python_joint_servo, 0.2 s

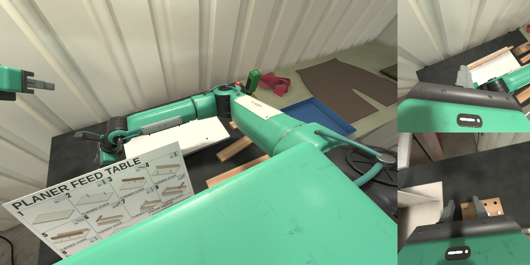R joints 67 9 -90 92 -108 45 -7, 498 214 87, 1 67 -74, 100 -2 0, 46. L joints 118 57 -108 118 -95 50 30, 608 193 376, 56 -39 -73, -58 -81 -1, 0. Torso joints 707. Base. Head -25 55. Camera 121 -29 648, 52 -25 -82, -43 -91 0
right.servo_j([1.166, 0.156, -1.578, 1.612, -1.893, 0.784, -0.122])
right.gripper.move(0.046)
left.servo_j([2.068, 1.003, -1.881, 2.065, -1.651, 0.875, 0.524])
left.gripper.move(0.000)
torso.move(0.707)
base.move(0.000, 0.000, 0.000)
head.move(-0.439, 0.952)

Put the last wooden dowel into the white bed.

right.servo_j([1.143, 0.157, -1.590, 1.596, -1.905, 0.767, -0.137])
right.gripper.move(0.022)
